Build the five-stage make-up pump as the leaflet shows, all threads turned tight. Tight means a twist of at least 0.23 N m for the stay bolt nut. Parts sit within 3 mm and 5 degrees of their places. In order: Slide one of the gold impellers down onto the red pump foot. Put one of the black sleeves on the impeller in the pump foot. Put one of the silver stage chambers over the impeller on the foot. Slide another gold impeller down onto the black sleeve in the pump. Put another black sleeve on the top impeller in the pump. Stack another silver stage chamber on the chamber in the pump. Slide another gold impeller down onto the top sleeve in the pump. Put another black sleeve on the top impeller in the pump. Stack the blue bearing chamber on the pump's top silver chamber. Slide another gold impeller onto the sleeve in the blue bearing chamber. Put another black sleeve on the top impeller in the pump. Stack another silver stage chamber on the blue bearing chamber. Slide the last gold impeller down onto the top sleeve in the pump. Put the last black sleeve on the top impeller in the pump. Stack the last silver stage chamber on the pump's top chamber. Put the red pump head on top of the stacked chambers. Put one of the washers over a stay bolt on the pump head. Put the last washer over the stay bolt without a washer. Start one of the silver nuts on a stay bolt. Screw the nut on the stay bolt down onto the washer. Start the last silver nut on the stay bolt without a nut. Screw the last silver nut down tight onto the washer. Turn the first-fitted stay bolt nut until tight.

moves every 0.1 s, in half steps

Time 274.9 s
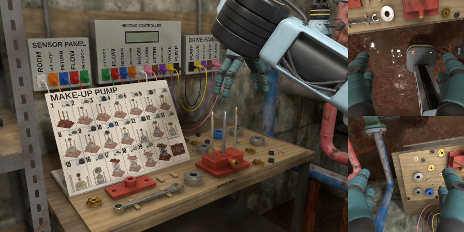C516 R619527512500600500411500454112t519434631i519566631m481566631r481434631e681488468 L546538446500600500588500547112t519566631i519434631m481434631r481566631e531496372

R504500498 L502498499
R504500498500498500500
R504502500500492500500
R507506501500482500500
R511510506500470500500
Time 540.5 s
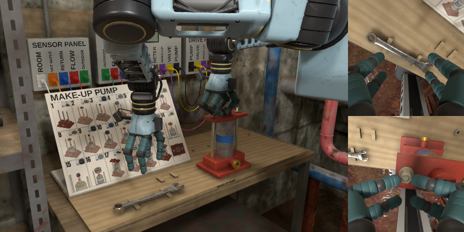C516 R535564472500600500573500568013t519485609i519515609m481514609r481486609e592504524 L483584437500600501540499591068t518543631i519458631m481458631r481542631e485491370

hold
hold
R502500499
hold
Rt500505500i500495500m500495500r500505500
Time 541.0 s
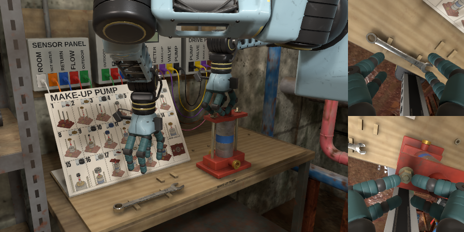C516 R536564473500600500561500579013t519485609i519515609m481514609r481486609e593504524 L483584437500600501540499591068t518543631i519458631m481458631r481542631e485491370

hold
R502502499500502500500t500505500i500495500r500505500
R502504499500504500500t500499500i500501500m500495501r500505500
Rm500495500r500505500
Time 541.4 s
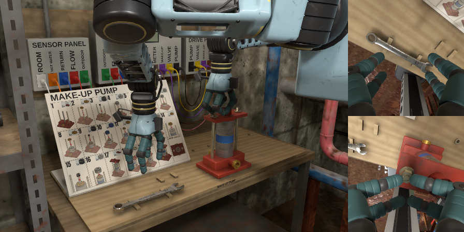C516 R536564473500600500561500579008t519489610i519513610m481510609r481490609e592504524 L483584437500600501540499591068t518543631i519458631m481458631r481542631e485491370

R503506501500504500500m500495500r500505500
R501504497500530500500t500502499i500497499m500499499r500501499
R494502492500576500500t500504498i500494497m500497496r500503496
R487502490498620501500i500495498m500498496
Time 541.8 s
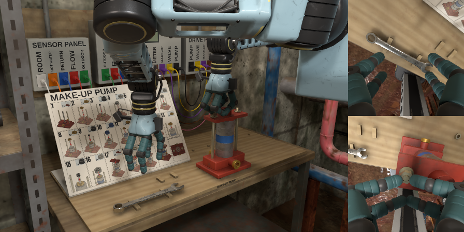C516 R535564472500600500573500568008t519488609i519512608m481507609r481493609e592504524 L483584437500600501540499591068t518543631i519458631m481458631r481542631e485491370

R483502490497644499500t500504498i500494497m500497497
R480502494497654499500t500505498r500503498
R478502499499656498500i500493496m500496497r500504497
R478502505500658500500
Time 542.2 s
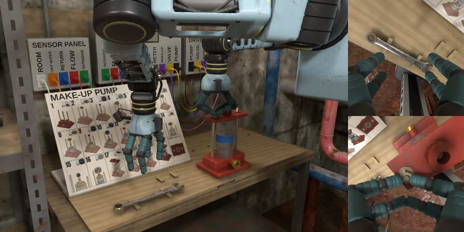C516 R532564471500600500600500491008t519489609i519513609m481506607r481494607e590507521 L483584437500600501540499591068t518543631i519458631m481458631r481542631e485491370

R481504511500658500500t500506497i500492495m500495497r500505497e495510493
R485504515500658500500t500506496i500491494m500495496r500505496
R488502518498656501500
R492502521498656501500t500507495i500490493m500494495r500506495
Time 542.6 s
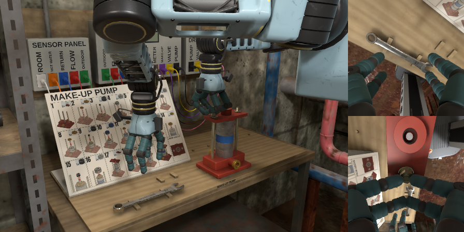C516 R528564473500600500555500417008t519489609i519513609m481506607r481494607e589509520 L483584437500600501540499591068t518543631i519458631m481458631r481542631e485491370

R497502523498656501500
R503502523500658500500
R508502523500658500500
R510502518500630500500
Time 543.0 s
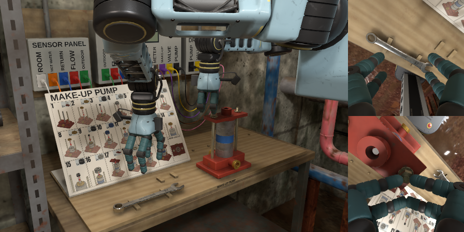C516 R528564477500600500470500405008t519489609i519513609m481506607r481495607e591512521 L483584437500600501540499591068t518543631i519458631m481458631r481542631e485491370

R508502509500582500500
R506502504500538500500
hold
R502502499
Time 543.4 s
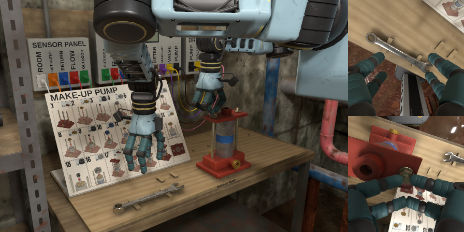C516 R529564479500600500438500421008t519489609i519513609m481506607r481495607e592513521 L483584437500600501540499591068t518543631i519458631m481458631r481542631e485491370

hold
R502500499
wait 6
Rm500495495r500505495
Rt500506496m500495496r500505496
Rt500503498i500495497m500499498r500501498
R502500499500498500500t500499500i500501500m500502500r500498500
R499502494500468500500t500497500i500503500m500505500r500495500
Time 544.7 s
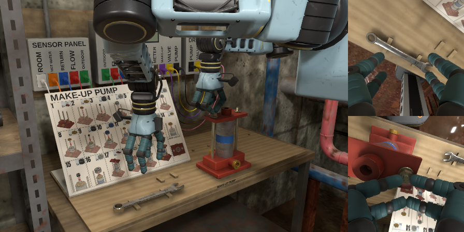C516 R529564479500600499439499421008t519488609i519513609m481507607r481493607e592513521 L483584437500600501540499591068t518543631i519458631m481458631r481542631e485491370

R496502486500420500500t500496500i500504500m500505500r500495500
R496500480501376502500
R497498477501354502500i500499500m500502500r500498500
R502498475501346502500i500499500
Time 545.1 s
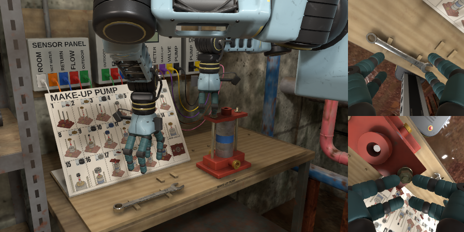C516 R528565475500600499501499400014t519485609i519515609m481511607r481489607e590511521 L483584437500600501540499591068t518543631i519458631m481458631r481542631e485491370

R508498474501344502500m500499500r500501500
R514498477501344502500t500501500m500502501r500497501
R518500481501344502500
R522500486502344499500m500503502r500497502
